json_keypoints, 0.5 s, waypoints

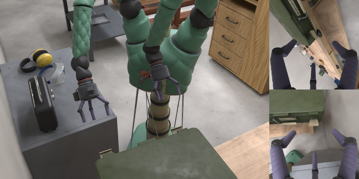R 608 -146 141, 56 47 -68, 82 -45 36, 102. L 395 106 141, 56 47 -68, -52 -44 -73, 102. Camera 1326 248 966, -73 -23 -64, -30 95 0
{"right": {"points": [541.3, -203.1, 223.1, 558.4, -119.2, 119.2, 658.3, -173.7, 163.2]}, "left": {"points": [328.4, 49.7, 222.8, 363.6, 79.5, 96.4, 427.3, 133.1, 185.5]}}

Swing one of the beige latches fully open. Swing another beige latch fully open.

{"done": true}
